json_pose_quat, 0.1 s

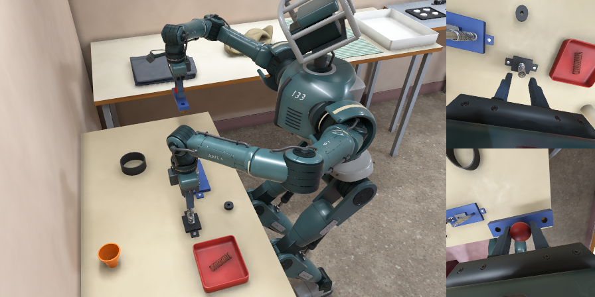R 435 -232 996, -1 0 -100, 0 -100 0, 38. L 506 206 907, 0 0 -100, 1 100 0, 35. Base. Camera 613 945 1691, -21 -74 -63, -96 28 -1
{"right": {"position": [0.435, -0.232, 0.996], "rotation": [0.001, 1.000, 0.000, -0.004], "gripper": 0.038}, "left": {"position": [0.506, 0.206, 0.907], "rotation": [0.001, -0.003, -1.000, 0.001], "gripper": 0.035}, "base": [0.000, 0.000, 0.000]}

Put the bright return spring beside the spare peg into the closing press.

{"right": {"position": [0.435, -0.232, 0.997], "gripper": 0.025}, "left": {"position": [0.505, 0.206, 0.893]}}
